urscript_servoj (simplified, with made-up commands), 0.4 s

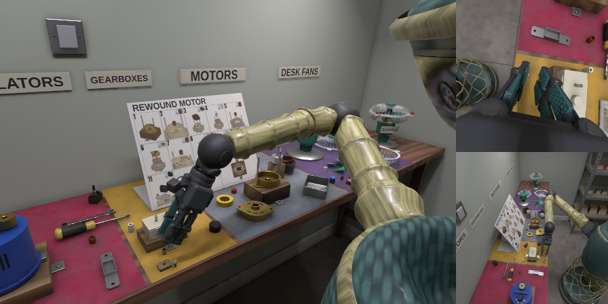R joints 129 65 65 136 -79 -57 13, 562 -157 88, 29 41 -86, 83 -55 2, 22. Torso joints 555. Camera 175 270 518, 45 -82 -35, -87 -49 2
servoj([2.2450, 1.1356, 1.1291, 2.3756, -1.3826, -0.9895, 0.2187])
rq_move(205)
set_torso([0.555])

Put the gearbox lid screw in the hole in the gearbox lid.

servoj([2.1941, 1.1466, 1.1450, 2.3705, -1.2724, -0.9534, -0.0558])
